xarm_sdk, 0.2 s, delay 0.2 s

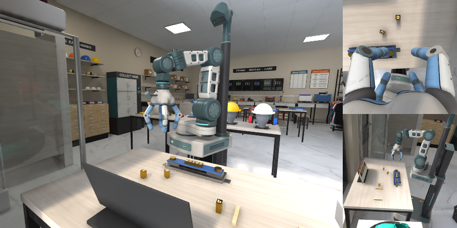R 354 138 183, 1 0 -100, -47 -88 0, 84, tips 0 -52 158, 51 0 157, 0 51 158, -52 0 158. Base. Camera 765 706 324, -62 -77 -12, -78 63 1
arm.set_servo_cartesian([354.2, 137.6, 183.3, -179.8, -0.2, -28.1])
arm.set_gripper_position(444)
arm.move_thumb(0.0, -51.7, 157.7)
arm.move_index(51.1, 0.0, 157.4)
arm.move_middle(0.0, 51.2, 157.6)
arm.move_ring(-51.7, 0.0, 157.6)
base.move(0.0, 0.0, 0.0)

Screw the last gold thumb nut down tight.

finish()
